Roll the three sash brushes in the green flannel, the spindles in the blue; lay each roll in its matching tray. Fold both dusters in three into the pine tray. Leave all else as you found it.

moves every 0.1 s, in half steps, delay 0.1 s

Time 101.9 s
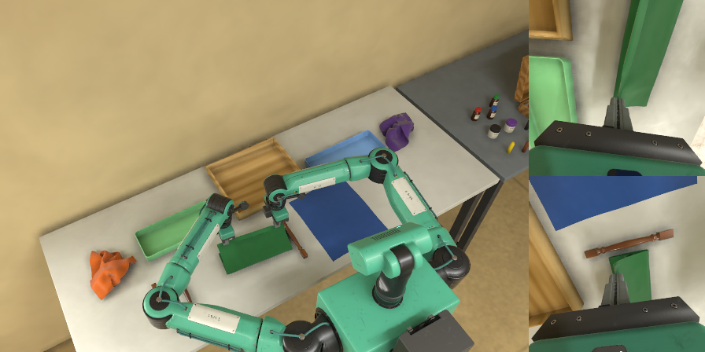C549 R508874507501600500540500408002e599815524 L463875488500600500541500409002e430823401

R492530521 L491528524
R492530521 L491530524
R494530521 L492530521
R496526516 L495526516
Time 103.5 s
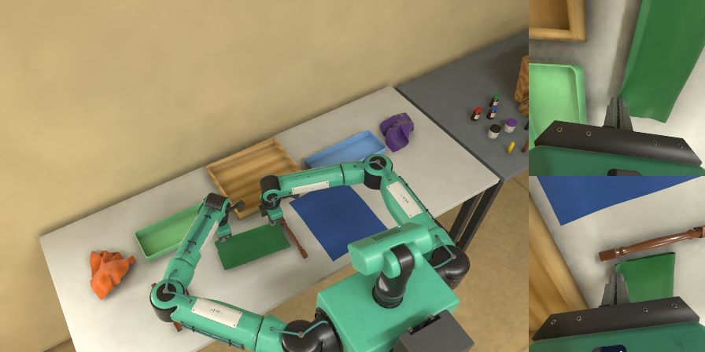C549 R504885515500600500540500408002e597821523 L459886497500600500541500409002e433828408

R499506509 L499504511e507500515
R499506509 L499506509e504498513
R500504506e495502497 L500506506
R501506502e495502497 L501504504
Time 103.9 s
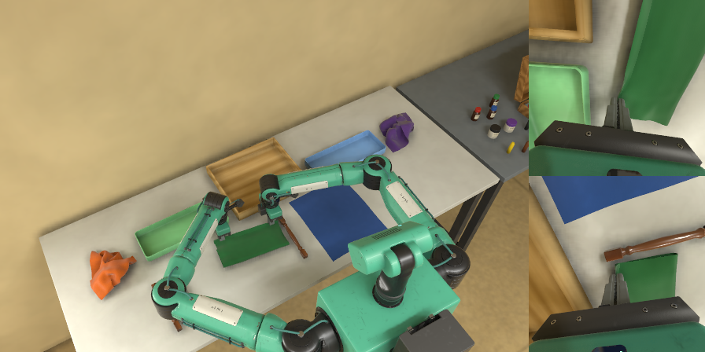C549 R504887517500600500540500408002e596822523 L458888499500600500541500409002e433828409

R501496502e493500498 L501496502
hold
hold
hold
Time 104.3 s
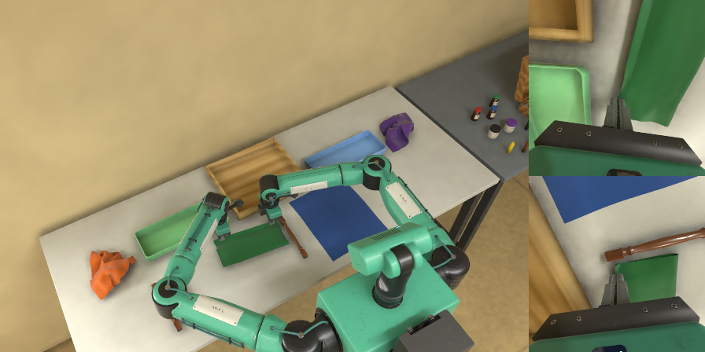C549 R504887517500600500540500408002e596821523 L458888499500600500541500409002e433827409

R502502499 L504502499
R504506499 L504506499
R503510497 L503508497
R503508497 L503506497
L504504499
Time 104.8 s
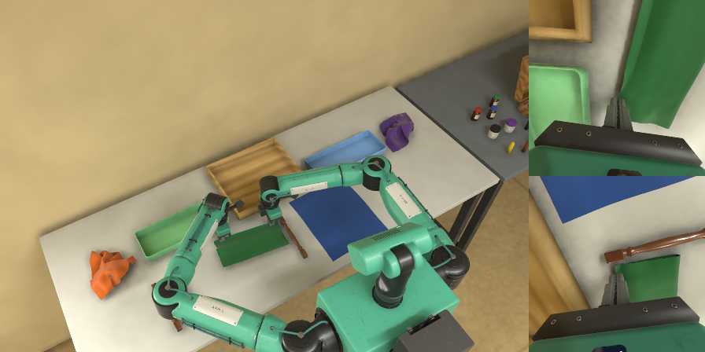C549 R504889517500600500540500408002e596823523 L458890499500600500541500409002e433828409

L504500499500502500500
hold
hold
R502498499502500499510 L502498499500500500508
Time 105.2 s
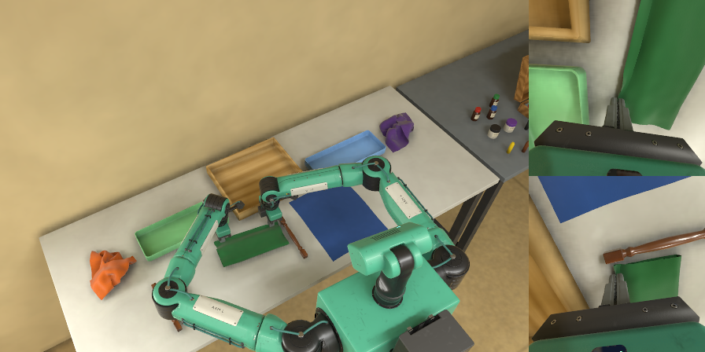C549 R504889517500600500540500408002e596823523 L459890499500600500540500408002e433828409

R502498499502500499508
hold
hold
R504498499
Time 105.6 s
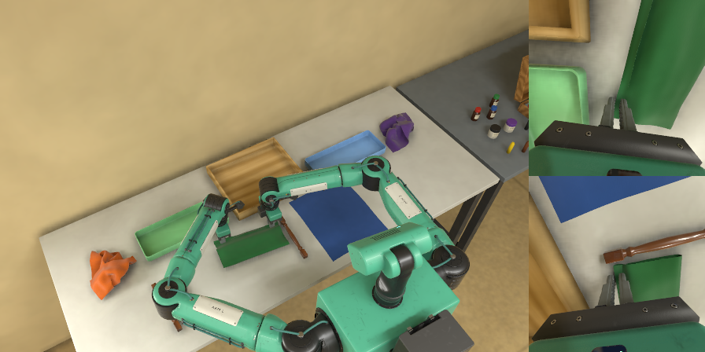C549 R504889517500600501540501408009e596822523 L459890499500600500540500408010e433828409

hold
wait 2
R501498502 L502498501
R499498504 L501498504
R500498506 L498498507
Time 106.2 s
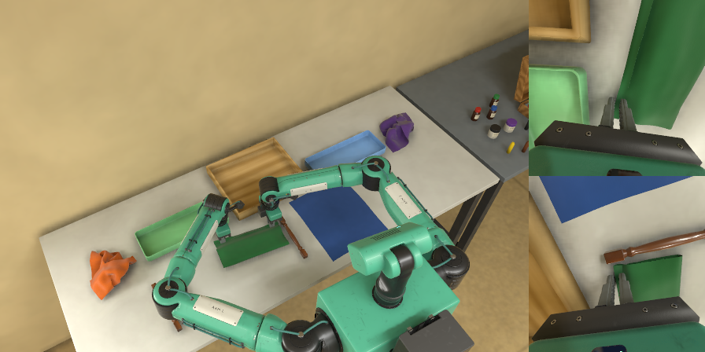C549 R503889518500600501540500408009e596822523 L458890500500600500540500408010e434828410

R499498509498500501500 L497496509
R497498509 L497496509
R497498509 L497498511501498502500
R499498511 L497498511
